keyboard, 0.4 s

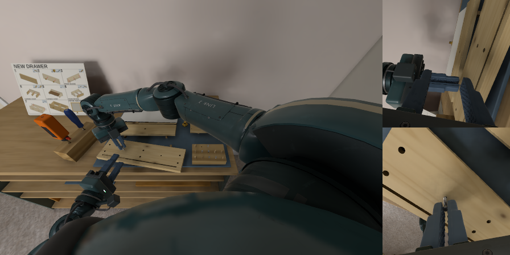R -311 476 346, 12 98 -13, 70 1 71, 6. L -278 442 250, 17 9 98, -2 100 -8, 41. Base. Head -40 46. Camera 548, 0 72 69, 100 0 0

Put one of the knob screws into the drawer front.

R> f1 w1 x6
